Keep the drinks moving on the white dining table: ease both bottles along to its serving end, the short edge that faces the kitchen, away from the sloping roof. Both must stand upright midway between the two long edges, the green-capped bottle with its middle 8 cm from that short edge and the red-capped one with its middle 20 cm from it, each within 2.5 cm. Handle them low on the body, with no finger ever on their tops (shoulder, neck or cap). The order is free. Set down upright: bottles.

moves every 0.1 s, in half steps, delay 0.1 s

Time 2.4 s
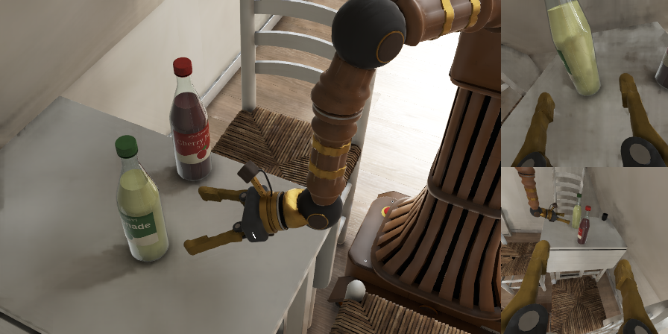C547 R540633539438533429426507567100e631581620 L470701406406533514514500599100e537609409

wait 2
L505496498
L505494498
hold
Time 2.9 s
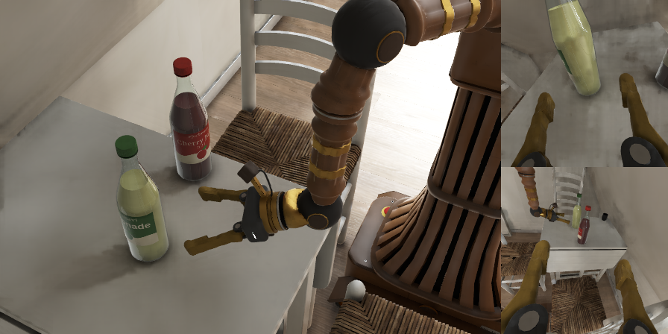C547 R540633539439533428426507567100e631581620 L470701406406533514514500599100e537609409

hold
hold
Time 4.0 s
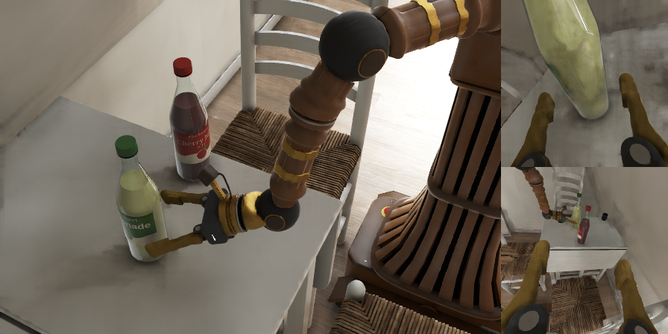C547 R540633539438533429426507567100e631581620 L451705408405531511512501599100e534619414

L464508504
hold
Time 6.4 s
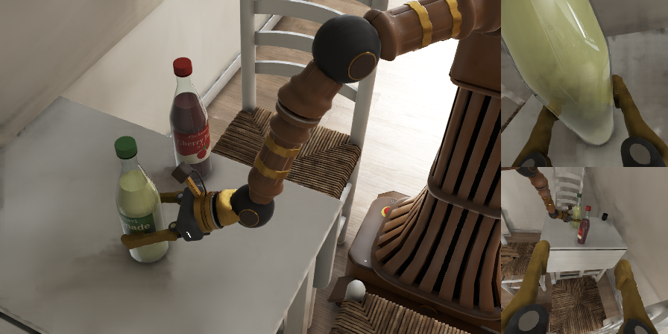C547 R540633539439533428426507567100e631581620 L442704409405530510510500599075e532622417

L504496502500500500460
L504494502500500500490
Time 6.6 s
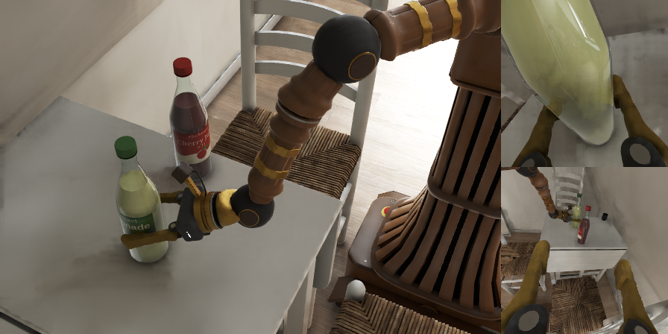C547 R540633539439533429426507567100e631581620 L442704409405530510510500599074e532622417

L504488502500500500490
L504482502500500500490
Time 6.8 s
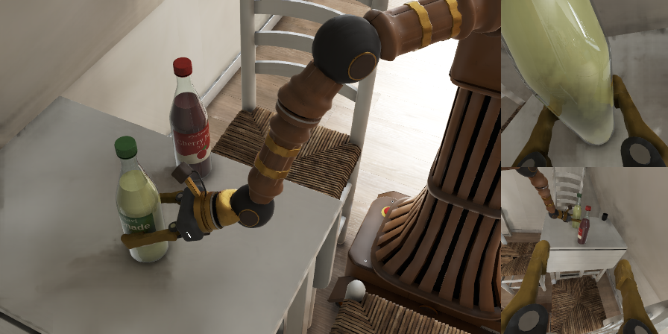C547 R540633539439533429426507567100e631581620 L442704409405530510510500599073e532621417

L504474502
L504470500
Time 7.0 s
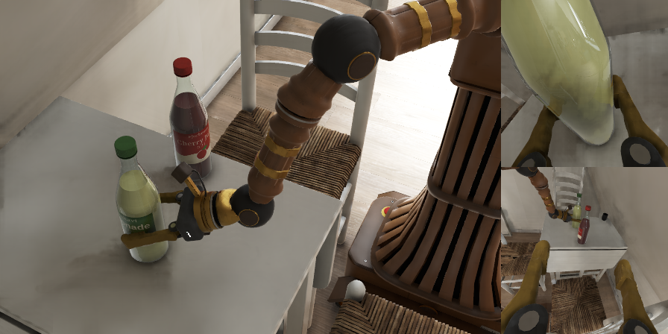C547 R540633539439533429426507567100e631581620 L442704409405530509510500599073e532621417

L504472500
L504476500
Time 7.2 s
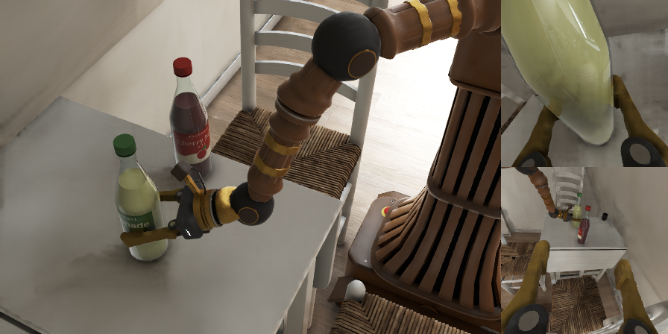C547 R540633539439533428426507567100e631581620 L442703409405530510510500599073e532619417

hold
hold
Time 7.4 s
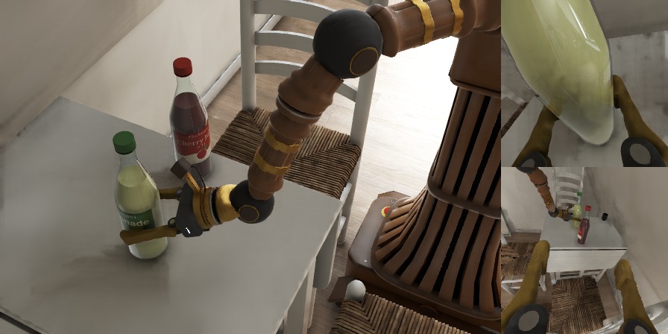C547 R540633539439533428426507567100e631581620 L442702409405530510510500599073e533618416

L506488501
hold
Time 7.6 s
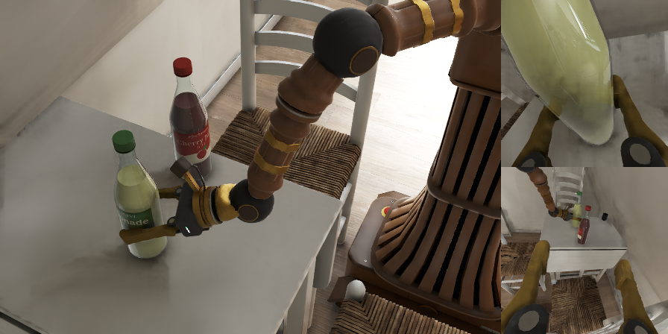C547 R540633539439533428426507567100e631581620 L442701409405530510510500599073e533618416

L510490498
L520490493500498500500
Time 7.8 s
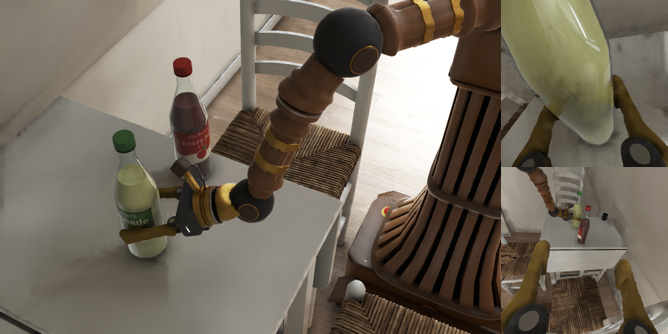C547 R540633539439533428426507567100e631581620 L442701409405530510510500599073e533618416

L538490488498494499500
L561490478500490500500
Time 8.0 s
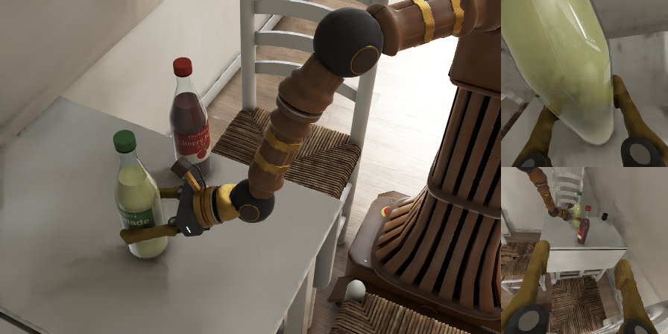C547 R540633539439533428426507567100e631581620 L443701409405530510510500599073e533618416

L585492469500486500500e506480492
L607492459500482500500e505484487
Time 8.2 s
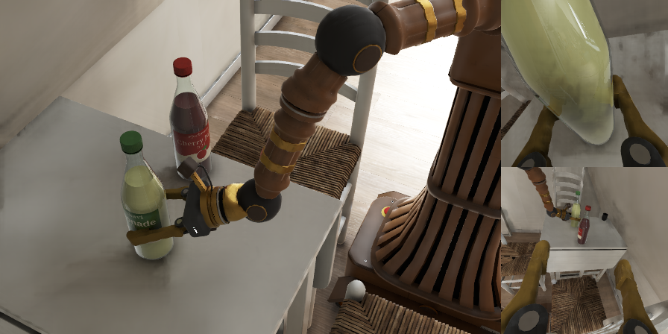C547 R540633539439533428426507567100e631581620 L446701407405530507508500600073e533616415

L620492453500478500500
L626492449500476500500
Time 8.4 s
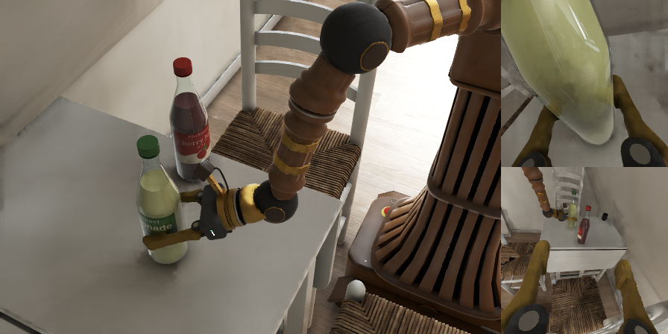C547 R540633539439533428426507567100e631581620 L454701404405530503503500600073e535613412

L629494448500476500500
L630494449498476499500
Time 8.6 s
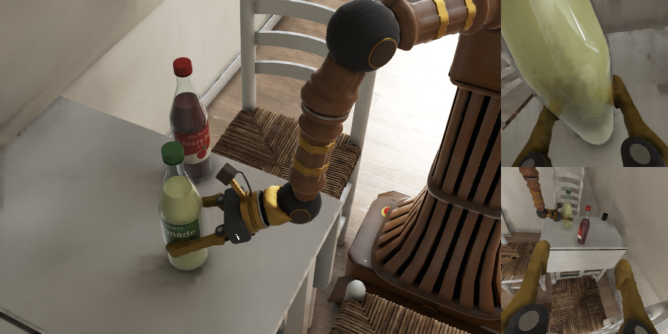C547 R540633539439533428426507567100e631581620 L463701401405530497497500600073e537611410

L625496451498478499500e512500481
L612500456498480499500e508508486
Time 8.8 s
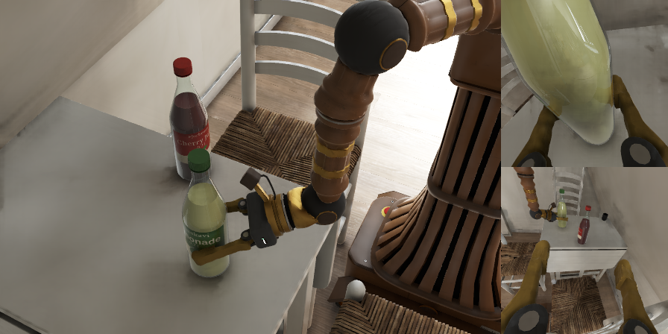C547 R540633539439533428426507567100e631581620 L473701397405530491490500600073e539609406

L591506465500484500500
L565512475
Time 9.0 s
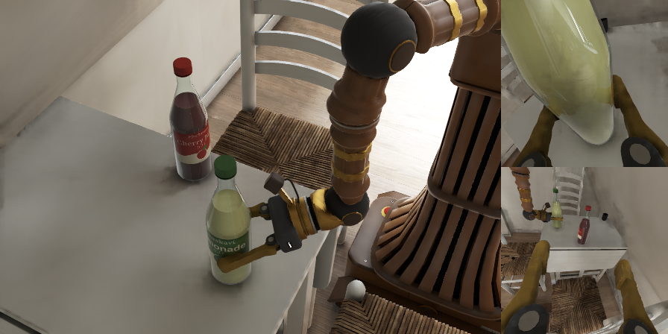C547 R540633539439533428426507567100e631581620 L482701393406530485484500599073e540609404

L541514485500494500500
L521510492
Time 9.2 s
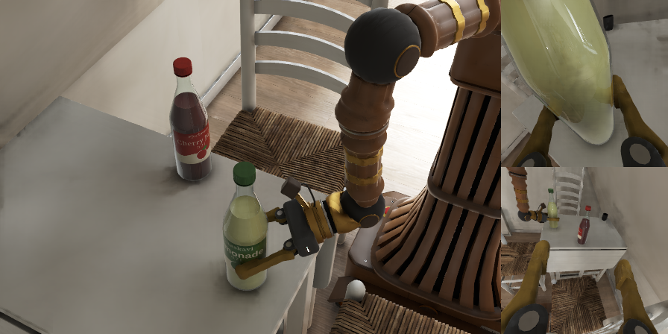C547 R540633539439533428426507567100e631581620 L488702391406530481481500598073e541610402

L512506497
hold
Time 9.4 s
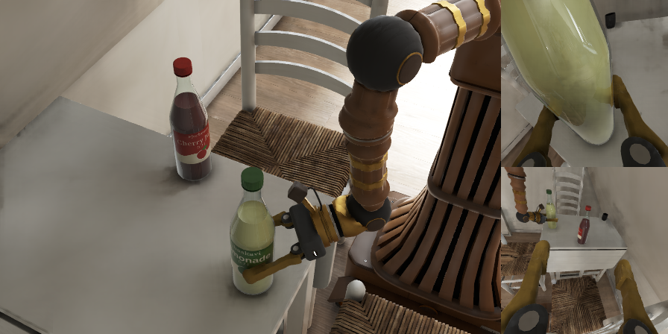C547 R540633539439533429426507567100e631581620 L490704390407530480480500598073e542612401

hold
hold
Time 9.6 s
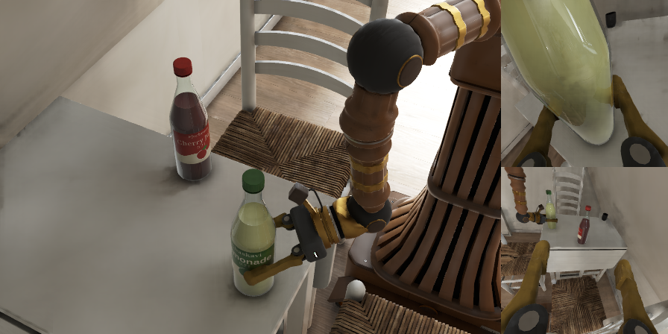C547 R540633539439533428426507567100e631581620 L490704390406529480480500598073e542612401

L505502498501500498527
hold
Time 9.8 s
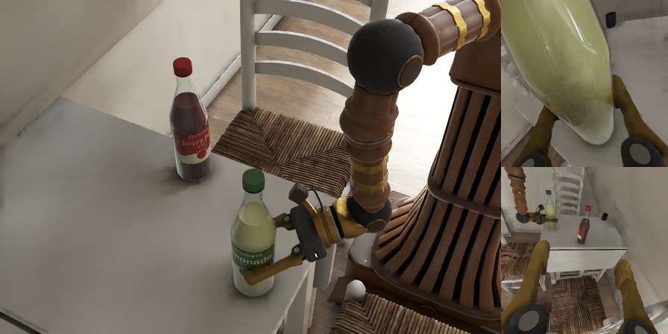C547 R540633539439533428426507567100e631581620 L490704390406529480480500598073e542613401

hold
hold
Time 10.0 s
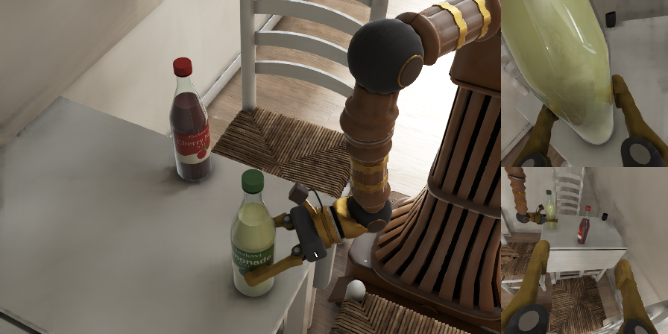C547 R540633539439533428426507567100e631581620 L491704390407530480480500598085e542613401

L503498499
L511494500
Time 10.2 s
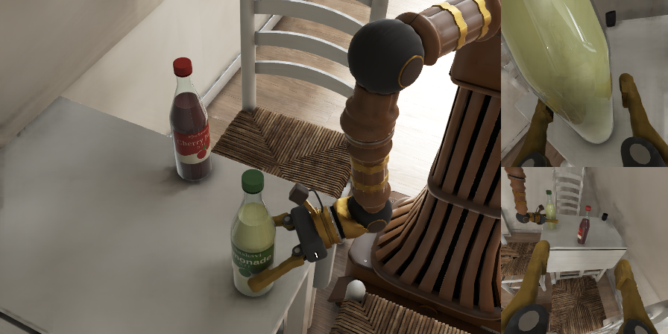C547 R540633539439533428426507567100e631581620 L491705390407530480480500598100e542613401

L523490503
L545484511
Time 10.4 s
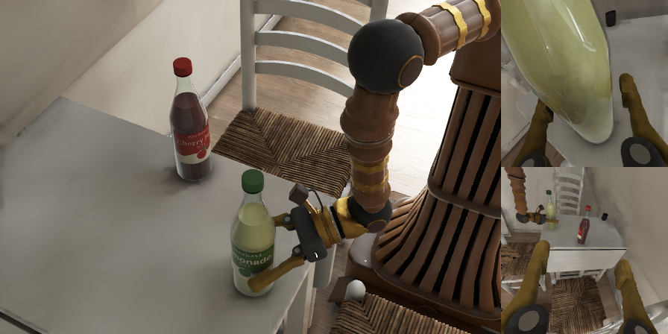C547 R540633539439533428426507567100e631581620 L491705390407530480479500598100e542613401

L567478522
L579476544498504504500
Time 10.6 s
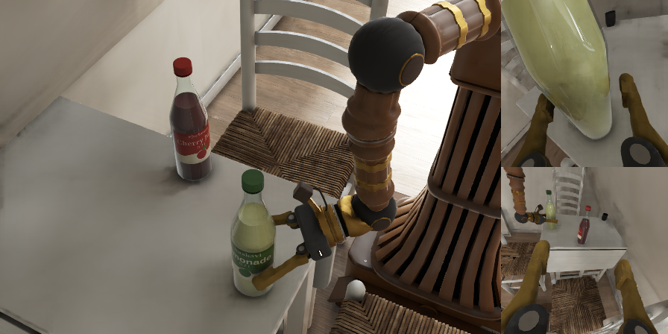C547 R540633539439533428426507567100e631581620 L493704390407530480479500598100e542612401

L580480567498508506500e507508490
L564486595499512508500e517524475
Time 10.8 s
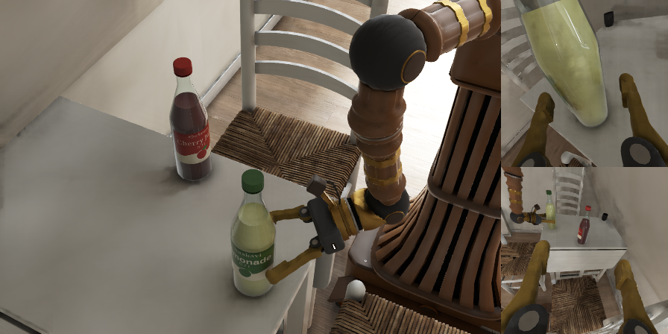C547 R540633539439533428426507567100e631581620 L499702393407530481480500598100e542611401

L544492617499516508500e537542453
L517494629498518510500e539550449
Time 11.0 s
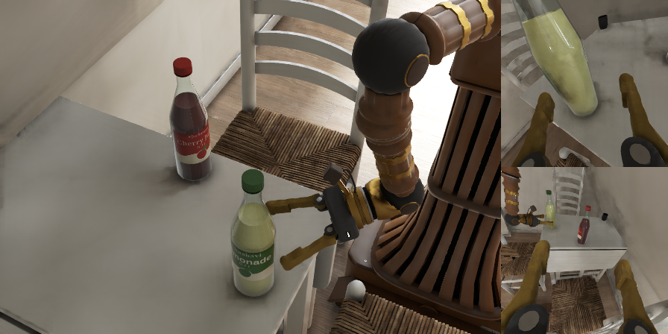C547 R540633539439533428426507567100e631581620 L505701400406529483482501598100e544612399

L490496635500520511500
L465496633499522513500
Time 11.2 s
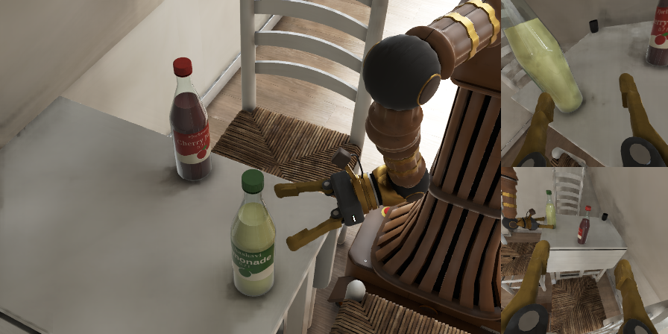C547 R540633539439533428426507567100e631581620 L507701410405527487487501599100e547616394

L448500632500524511500
L434504629500524511500
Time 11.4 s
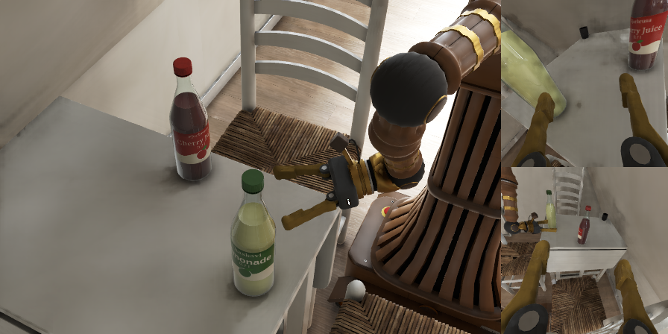C547 R540633539439533429426507567100e631581620 L505701421403523492492501600100e548620393

L426508627501522509500
L423510619501522509500
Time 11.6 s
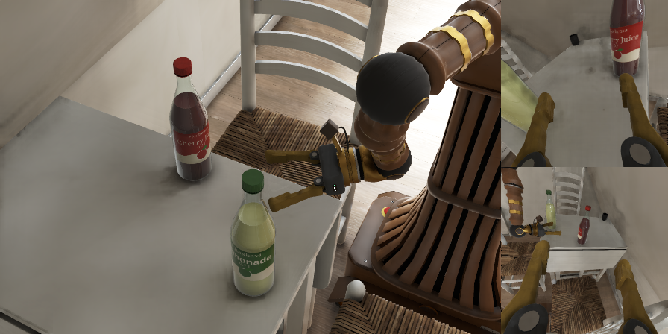C547 R540633539438533429426507567100e631581620 L500701431402520498498501600100e544623398

L426512612501520507500
L441510592501516507500
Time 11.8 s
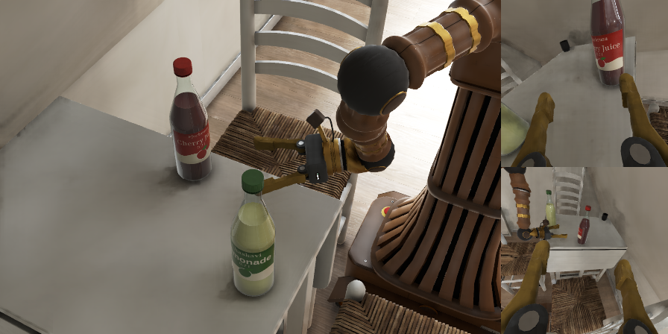C547 R540633539438533429426507567100e631581620 L494702441402518503503501600100e539625405

L458508569502512505500
L476504542501508503500
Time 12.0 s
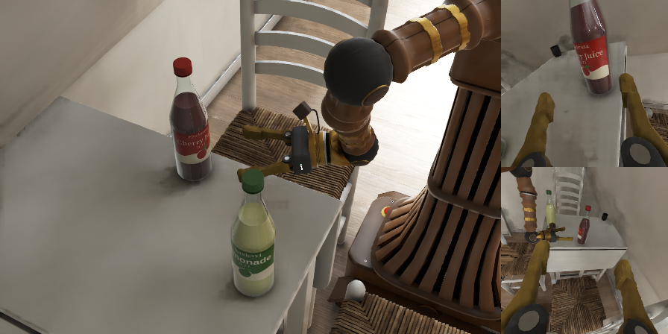C547 R540633539438533429426507567100e631581620 L488703449402515508508501600100e535626411

L489502521
hold
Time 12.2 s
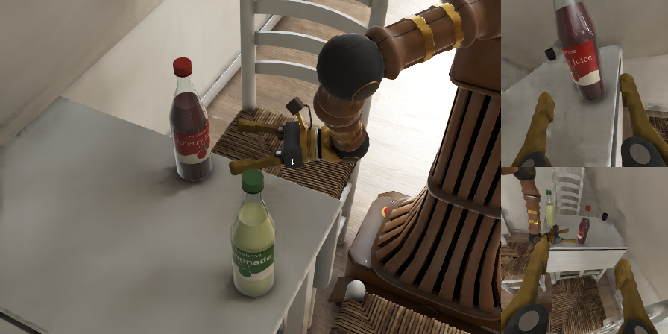C547 R540633539438533429426507567100e631581620 L485704453402514511511500599100e534627415

hold
hold
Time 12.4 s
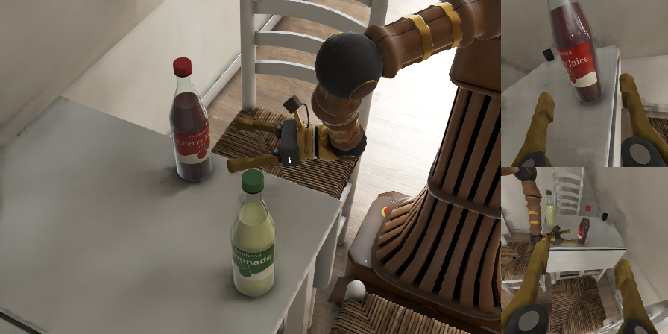C547 R540633539439533429426507567100e631581620 L485704454402514511512500599100e533627415

hold
L487500499
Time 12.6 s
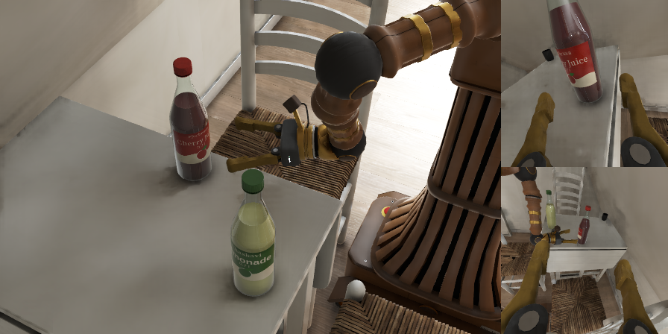C547 R540633539439533428426507567100e631581620 L485704455402514512512500599100e533627416

L468504499
L434510502
